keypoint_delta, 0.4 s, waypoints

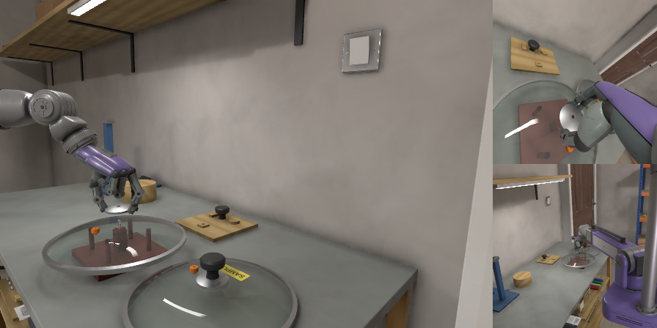R -267 196 639, 0 100 0, 100 0 -2, 47, tips 17 17 122, 24 80 123, 6 79 123, -8 28 64, -17 31 56. Base. Camera 309, 0 15 99, 100 -2 0

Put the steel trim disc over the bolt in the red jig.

R501511500515500499487500500t501514498i500493499m500492498r500500499l501500501 B500500500
